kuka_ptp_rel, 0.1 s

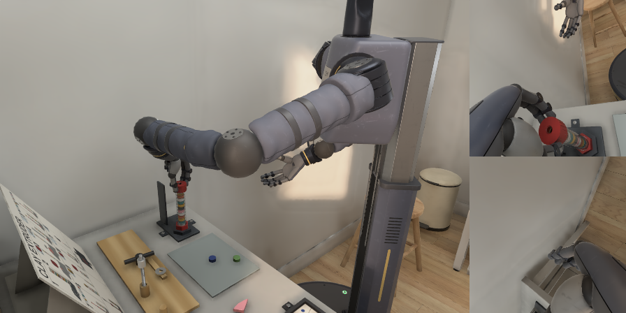R joints -60 19 -12 127 -69 -15 -124, 272 -201 96, 94 32 11, 20 -25 -95, 96, tips 15 -12 123, 21 106 124, 4 106 125, -13 107 122, -28 104 102. L joints 68 36 -77 79 108 -73 -72, 530 115 167, 0 0 -100, 30 96 0, 31, tips 16 -23 124, 24 -69 125, 7 -68 125, -10 -42 56, -22 -42 51. Torso joints 728. Base. Camera 279 1027 638, 9 -92 -38, -100 -10 0

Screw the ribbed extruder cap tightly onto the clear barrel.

L: PTP_REL {A1 0.92, A2 -3.64, A3 -0.38, A4 -5.12, A5 0.21, A6 -6.85, A7 -9.69}
L: GRIP(16.0)
